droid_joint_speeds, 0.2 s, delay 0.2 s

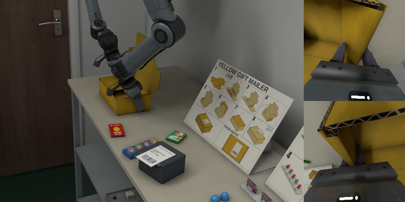R joints 26 21 -125 84 26 -63 98, 177 -83 26, 42 1 -91, -2 100 1, 13. L joints 13 40 -100 99 19 -53 82, 168 131 63, 29 -10 -95, 1 99 -10, 51. Torso joints 744. Base. Camera -462 -1616 863, 37 82 -44, 92 -40 4

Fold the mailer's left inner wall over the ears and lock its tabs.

[0.00, 0.00, 0.00, 0.00, 0.00, 0.00, 0.00, 1.00, -0.02, -0.33, -0.18, -0.47, 0.50, -0.37, -0.29, 0.57, 0.000, 0.000, 0.000, 0.00]
